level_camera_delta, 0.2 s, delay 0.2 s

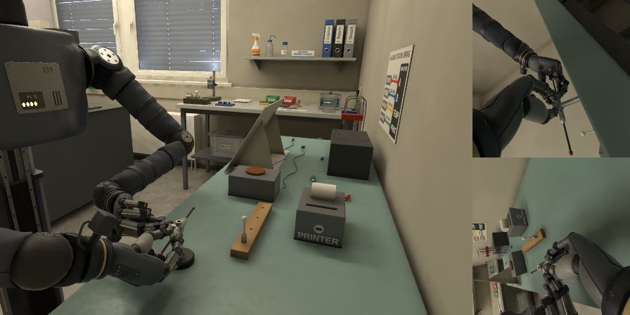R -117 314 495, 29 0 96, 68 71 -21, 4, tips 14 37 124, 23 54 125, 6 57 124, -10 43 56, -22 42 51. L -143 316 535, 98 0 -18, 18 14 97, 11, tips 15 -34 124, 24 -59 125, 6 -59 125, -10 -40 66, -21 -39 59. Camera 1244, 1 29 96, 100 -2 0

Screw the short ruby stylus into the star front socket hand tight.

R500503499500500500496t500514495i499496498m500496498r500500500l500500500 L500499499515500497495t500500500i500505500m500502499r500500500l500500500
